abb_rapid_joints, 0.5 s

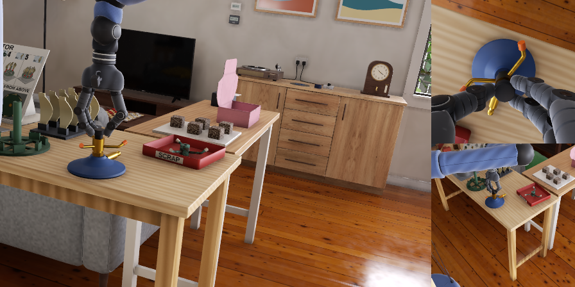R joints 64 97 -84 119 -71 -7 67, 421 -666 119, 0 0 -100, 72 69 1, 19, tips 0 -22 175, 15 20 178, -15 19 177. Torso joints 800. Base. Camera -625 -102 431, 70 -67 -26, -66 -74 12
MoveAbsJ [64.0,97.4,-84.2,119.5,-70.6,-7.1,67.1], vmax, fine, tool0;
g_MoveTo 18.8;
Set_thumb [0.0,-21.9,175.4];
Set_index [15.2,19.5,177.8];
Set_middle [-15.2,19.4,177.5];
Set_torso [800.4];
Set_base [0.0,0.0,0.0];

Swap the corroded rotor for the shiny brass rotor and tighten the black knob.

MoveAbsJ [63.6,97.3,-83.7,119.6,-70.9,-7.0,82.7], vmax, fine, tool0;
g_MoveTo 3.9;
Set_thumb [0.0,3.3,163.5];
Set_index [15.2,-2.1,169.5];
Set_middle [-15.2,-1.3,169.3];
